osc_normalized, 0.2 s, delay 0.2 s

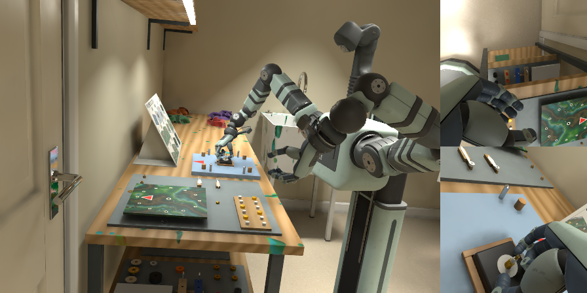R 356 -447 37, -12 25 -96, 94 34 -3, 17, tips 14 19 91, 14 60 92, 5 37 62, -9 34 55. L 468 340 266, 57 -79 -24, 14 -19 97, 25, tips 12 -20 105, 18 -58 105, 3 -58 106, -10 -58 102. Base. Camera 801 1103 500, -25 -94 -24, -97 24 9

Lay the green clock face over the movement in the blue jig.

[-0.002, 0.001, 0.159, 0.000, 0.000, 0.000, 0.57, 0.000, 0.000, 0.000, 0.000, 0.000, 0.000, 0.000, 0.000, 0.000, 0.000, 0.000, 0.000, -0.001, 0.002, 0.000, 0.000, 0.000, 0.000, 0.37, 0.000, 0.000, 0.000, 0.000, 0.000, 0.000, 0.000, 0.000, 0.000, 0.000, 0.000, 0.000, 0.000, 0.000, 0.000]
